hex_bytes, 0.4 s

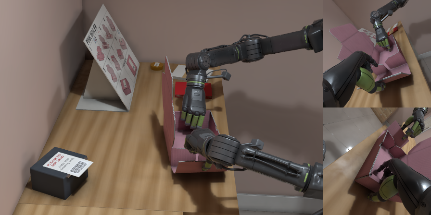R 128 854 1421, -15 99 1, 6 2 -100, 48, tips 15 4 124, 15 89 125, 6 44 75, -10 40 66, -21 39 59. L 132 790 1165, -12 91 39, 26 41 -88, 34, tips 14 -12 124, 15 -79 126, 7 -43 74, -10 -40 66, -21 -39 59. Base. Camera 872, 1 48 88, 100 -3 0

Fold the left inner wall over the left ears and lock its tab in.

8008008008008008007678008008007FA7FD80D80080080080080080080080080089744E77678A7F8806B0A8047E0800800800800800800800800800800800800800800800800
